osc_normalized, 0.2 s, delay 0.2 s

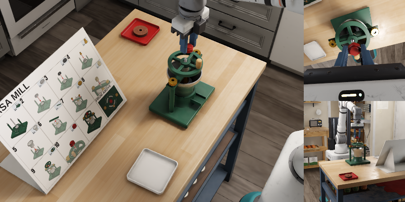R 533 -19 255, 0 0 -100, -23 -97 0, 30. Base. Camera 142 834 1116, 33 -55 -77, -86 -52 0

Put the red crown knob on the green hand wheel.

[0.002, 0.005, -0.005, 0.000, 0.000, 0.000, 0.68, 0.000, 0.000, 0.000]
